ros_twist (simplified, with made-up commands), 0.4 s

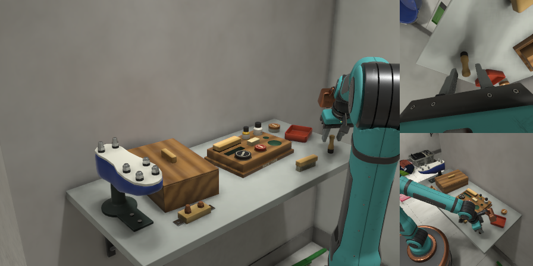R 487 -270 58, 42 -13 -90, 30 95 0, 42. Camera -588 658 640, 86 -34 -38, -38 -92 -2

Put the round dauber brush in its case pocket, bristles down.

twist: {linear: {x: 0.000, y: 0.000, z: 0.000}, angular: {x: 0.00, y: 0.00, z: 0.00}}
gripper: {position: 0.011}
